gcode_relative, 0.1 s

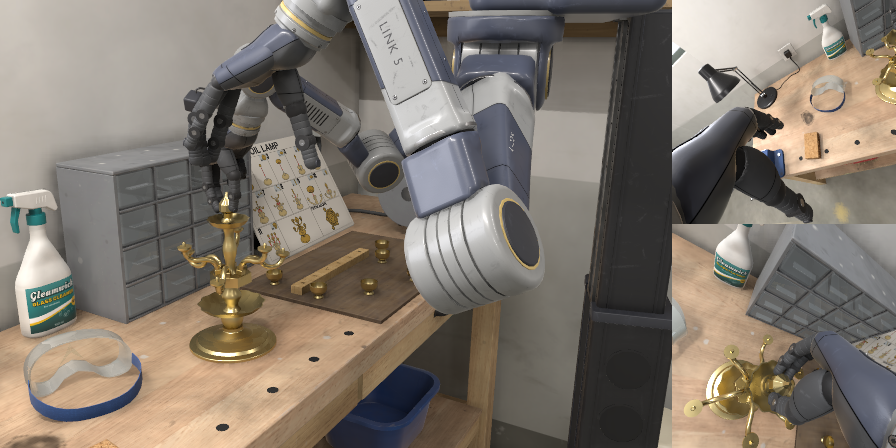R 530 31 261, -15 10 -98, 84 -51 -18, 21, tips 16 28 124, 24 64 125, 7 64 125, -10 42 56, -22 42 51. L 322 374 413, 0 0 -100, -100 0 0, 96, tips 15 12 123, 21 -106 124, 4 -106 125, -13 -107 122, -28 -104 102. Base. Camera 47 1016 536, 27 -92 -28, -96 -28 0

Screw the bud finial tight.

T1 G91 G1 X-0.4 Y1.8 Z2.1 A-0.1 B0.1 C-1.9 S6.3
